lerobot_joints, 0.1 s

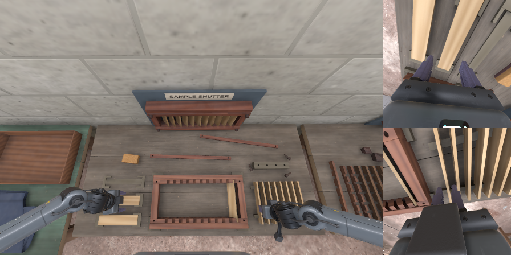R joints 23 78 -98 120 -20 -40 105, 119 -356 88, 0 0 -100, 0 -100 0, 23. L joints -14 70 -45 114 -42 -34 22, 152 349 80, -7 -8 -99, 98 16 -8, 65. Torso joints 636. Base. Head 0 69. Camera 216 0 943, 36 0 -93, 0 -100 0
{"right_j1.pos": 22.7, "right_j2.pos": 77.5, "right_j3.pos": -97.5, "right_j4.pos": 119.7, "right_j5.pos": -20.3, "right_j6.pos": -40.0, "right_j7.pos": 104.9, "right_grip.pos": 25, "left_j1.pos": -14.1, "left_j2.pos": 70.1, "left_j3.pos": -44.5, "left_j4.pos": 113.6, "left_j5.pos": -41.9, "left_j6.pos": -33.5, "left_j7.pos": 21.8, "left_grip.pos": 69, "t1.pos": 635.7, "forward.pos": 0.0, "left.pos": 0.0, "turn_left.pos": 0.0, "pan.pos": -0.1, "tilt.pos": 68.8}

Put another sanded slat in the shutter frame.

{"right_j1.pos": 22.7, "right_j2.pos": 77.5, "right_j3.pos": -97.6, "right_j4.pos": 119.7, "right_j5.pos": -20.3, "right_j6.pos": -40.0, "right_j7.pos": 104.9, "right_grip.pos": 25, "left_j1.pos": -16.5, "left_j2.pos": 73.7, "left_j3.pos": -45.8, "left_j4.pos": 111.1, "left_j5.pos": -33.3, "left_j6.pos": -32.6, "left_j7.pos": 10.8, "left_grip.pos": 69, "t1.pos": 635.7, "forward.pos": 0.1, "left.pos": 0.0, "turn_left.pos": 0.0, "pan.pos": -0.1, "tilt.pos": 68.8}
